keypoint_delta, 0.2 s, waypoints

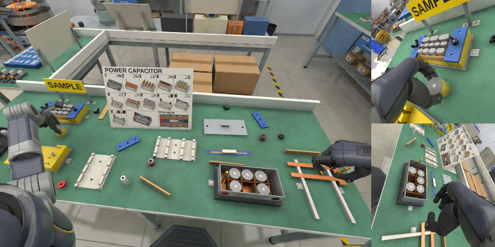R 408 439 179, 0 100 0, -86 0 51, 13, tips 17 27 106, 17 66 108, 6 44 74, -10 40 66, -22 40 59. L -622 597 467, 0 100 0, 63 0 -78, 37, tips 15 -20 124, 24 -71 125, 6 -72 125, -10 -42 56, -22 -42 51. Base. Head 6 50. Camera 647, 0 77 64, 100 0 0

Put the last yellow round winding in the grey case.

R500500500504500498496500502t501500500i500500500m500500500r500500499l500500500 L501492499490500513509500489t501484496i499509498m500508497r499499499l501501500 B500500500
